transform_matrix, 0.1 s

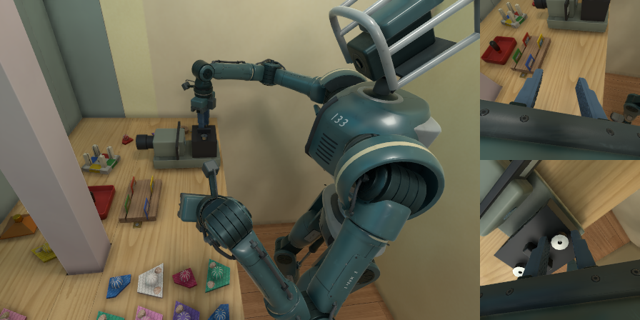R 520 -249 1062, 1 -2 -100, -23 -97 2, 33. L 430 202 1114, 45 -71 -54, -89 -35 -28, 50. Base. Camera 310 608 1547, 5 -80 -60, -99 -12 7
right matrix: 0.974 -0.228 0.005 0.520 -0.228 -0.974 -0.020 -0.249 0.009 0.018 -1.000 1.062; gripper: 0.033
left matrix: -0.011 -0.891 0.455 0.430 -0.608 -0.355 -0.711 0.202 0.794 -0.284 -0.537 1.114; gripper: 0.050
base: 0.000 0.000 0.000

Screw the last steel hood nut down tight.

right matrix: 0.969 0.248 0.007 0.520 0.248 -0.969 -0.020 -0.249 0.002 0.021 -1.000 1.063
left matrix: -0.012 -0.891 0.454 0.430 -0.608 -0.354 -0.710 0.202 0.794 -0.285 -0.537 1.115
